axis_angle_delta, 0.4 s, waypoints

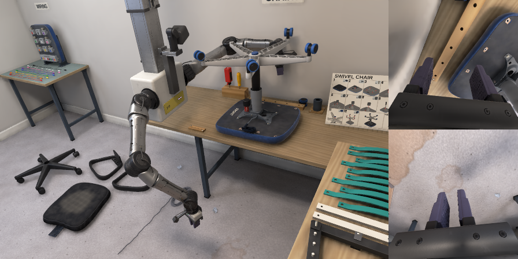R 436 -435 395, -1 0 -100, -94 33 1, 18. L 568 552 880, 14 -2 -99, 29 -95 7, 65. Base. Camera 1152 -1260 1640, -51 68 -52, 84 53 -14

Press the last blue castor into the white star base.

right position: 0.0 0.0 0.0
left position: 8.0 -0.3 -12.1; rotation: 0.36 -0.93 -0.11 13.8
